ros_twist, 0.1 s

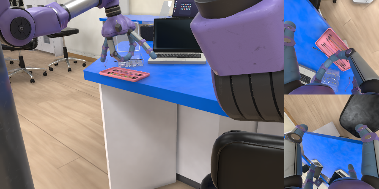R 679 -365 961, 52 -9 -85, -13 98 -18, 195, tips 0 -110 179, 109 0 179, 0 109 179, -109 0 179. L 674 270 824, 13 -16 -98, -99 -2 -13, 0, tips 0 6 162, 137 0 164, 0 -8 162, -137 0 165. Camera -104 -419 1078, 73 58 -36, 61 -79 -4

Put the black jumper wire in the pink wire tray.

right_twist: {linear: {x: 0.000, y: 0.000, z: 0.000}, angular: {x: 0.00, y: 0.00, z: 0.00}}
right_gripper: {position: 0.195}
right_thumb: {thumb_x: 0.000, thumb_y: 0.000, thumb_z: 0.000}
right_index: {index_x: 0.000, index_y: 0.000, index_z: 0.000}
right_middle: {middle_x: 0.000, middle_y: 0.000, middle_z: 0.000}
right_ring: {ring_x: 0.000, ring_y: 0.000, ring_z: 0.000}
left_twist: {linear: {x: -0.006, y: 0.019, z: -0.079}, angular: {x: 0.40, y: 0.33, z: -0.35}}
left_gripper: {position: 0.000}
left_thumb: {thumb_x: 0.000, thumb_y: 0.000, thumb_z: 0.000}
left_index: {index_x: 0.000, index_y: 0.000, index_z: 0.000}
left_middle: {middle_x: 0.000, middle_y: 0.000, middle_z: 0.000}
left_ring: {ring_x: 0.000, ring_y: 0.000, ring_z: 0.000}
